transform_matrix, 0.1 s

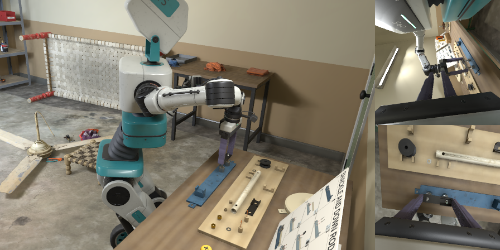R 373 -208 67, -4 2 -100, -61 -79 0, 93. L 318 38 245, 5 -100 0, 0 0 -100, 24. Base. Camera -31 -1369 701, 18 91 -38, 98 -17 6
right matrix: 0.791 -0.611 -0.038 0.373 -0.611 -0.791 0.024 -0.208 -0.045 0.004 -0.999 0.067; gripper: 0.093
left matrix: -0.999 0.000 0.051 0.318 -0.051 -0.002 -0.999 0.038 0.001 -1.000 0.002 0.245; gripper: 0.024
base: 0.000 0.000 0.000

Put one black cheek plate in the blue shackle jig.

right matrix: 0.790 -0.611 -0.038 0.373 -0.611 -0.791 0.024 -0.208 -0.045 0.004 -0.999 0.062; gripper: 0.083
